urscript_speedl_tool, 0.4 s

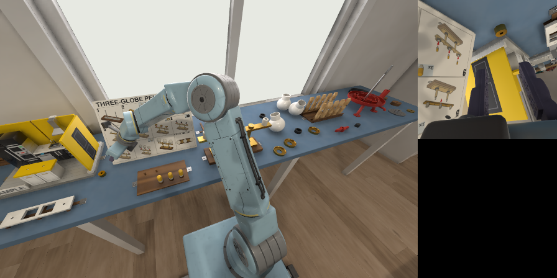R -383 451 394, -64 76 -5, -8 -13 -99, 36. Base. Camera 1429, 0 69 72, 100 0 0

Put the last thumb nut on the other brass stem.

speedl(in_tool([-0.076, 0.044, 0.230, -0.02, -0.18, -0.46]), a=5)
rq_move(127)
set_base([0.000, 0.000, 0.000])
